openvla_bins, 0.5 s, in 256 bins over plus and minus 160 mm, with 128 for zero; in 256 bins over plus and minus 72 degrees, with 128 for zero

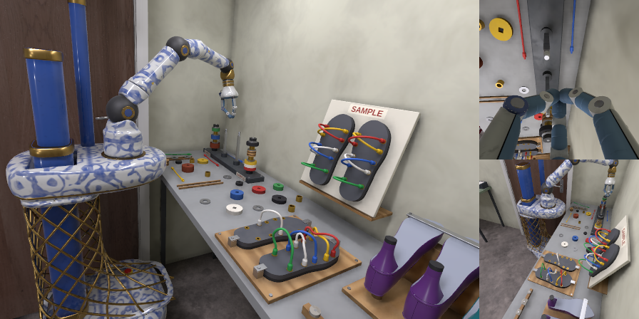R -42 -231 1396, 10 98 18, 99 -10 2, 0, tips 0 -7 146, 7 4 147, -7 4 147. Base. Camera 451, 9 -95 -29

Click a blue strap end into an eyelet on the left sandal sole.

154 142 159 128 128 128 0 128 128 128 128 128 128 128 128 128 128 128 128
